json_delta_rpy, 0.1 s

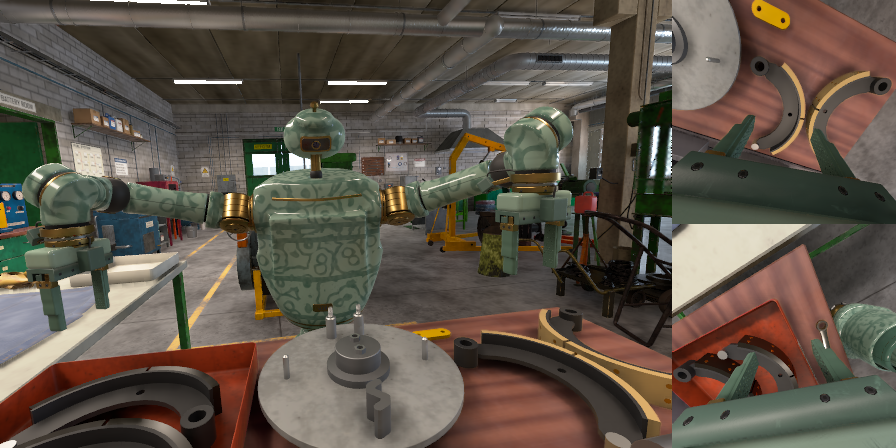R 510 -413 153, -1 -1 -100, -99 14 1, 74. L 548 362 207, -1 0 -100, -26 97 1, 78. Base. Camera 1040 13 358, -99 4 -14, 5 100 -4

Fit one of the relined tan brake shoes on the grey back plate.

{"left": {"position": {"x": -5.5, "y": 19.3, "z": -10.8}, "rotation": {"roll": 0.0, "pitch": 0.0, "yaw": -2.2}}}
